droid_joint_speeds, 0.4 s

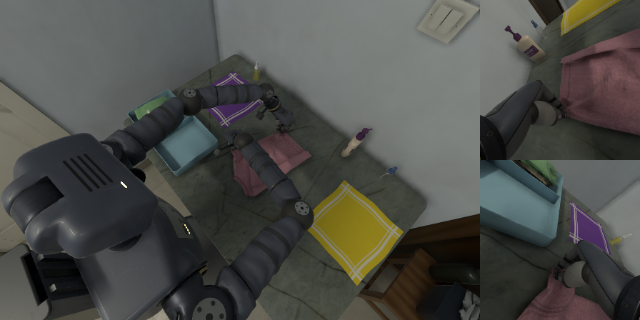R joints 73 0 -94 79 68 -46 10, 468 201 16, 1 0 -100, 28 96 0, 0, tips 14 39 125, 16 53 126, 6 44 64, -10 40 57, -21 41 52. L joints 79 18 -96 40 122 -52 -57, 698 114 19, -1 1 -100, -42 91 1, 0, tips 15 -41 125, 16 -54 126, 6 -45 63, -10 -43 56, -22 -42 51. Torso joints 602. Base. Camera 189 -203 876, 27 34 -90, 76 -65 -2

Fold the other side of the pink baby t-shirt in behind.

[0.02, 0.04, 0.03, 0.06, 0.01, 0.00, 0.01, 0.99, 0.000, 0.000, 0.000, 0.000, 0.000, 0.000, 0.000, 0.003, 0.000, 0.001, 0.004, -0.002, -0.001, 0.004, -0.004, 0.00, 0.00, 0.00, 0.00, 0.00, 0.00, 0.00, 1.00, 0.000, 0.000, 0.000, 0.000, 0.000, 0.000, 0.000, 0.000, 0.000, 0.000, 0.000, 0.000, 0.000, 0.000, 0.000, 0.000, 0.000, 0.000, 0.000]
